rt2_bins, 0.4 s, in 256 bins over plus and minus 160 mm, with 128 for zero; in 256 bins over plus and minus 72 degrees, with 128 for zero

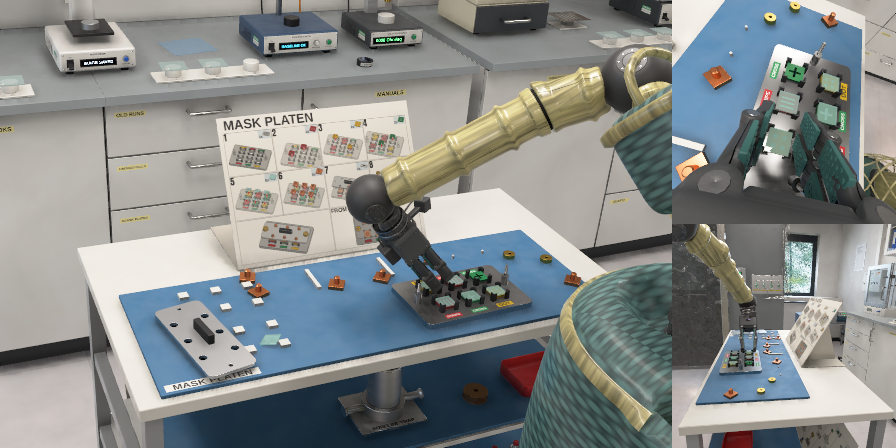R 709 -131 61, -3 -64 -77, -100 6 -1, 35. Camera -551 823 963, 77 -45 -46, -48 -88 6

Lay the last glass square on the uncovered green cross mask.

0 128 132 146 128 128 133 175
